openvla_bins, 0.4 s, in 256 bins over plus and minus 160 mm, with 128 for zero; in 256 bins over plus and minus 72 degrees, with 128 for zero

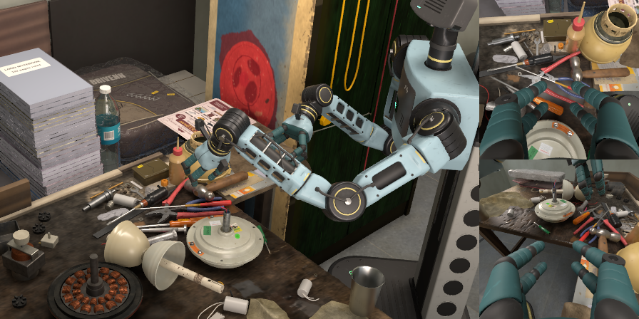R 110 -6 1979, -49 77 -40, -85 -33 40, 39, tips 19 -28 131, 19 27 131, -19 27 131, -19 -27 131. L -99 35 1850, -36 49 79, 79 -28 54, 34, tips 19 25 131, 19 -25 131, -19 -25 131, -19 25 131. Camera 1172, 7 -84 -54

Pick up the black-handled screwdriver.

128 128 128 128 128 128 91 128 128 128 128 128 128 128 128 128 128 128 128 98 115 136 137 90 111 76 128 128 128 128 128 128 128 128 128 128 128 128
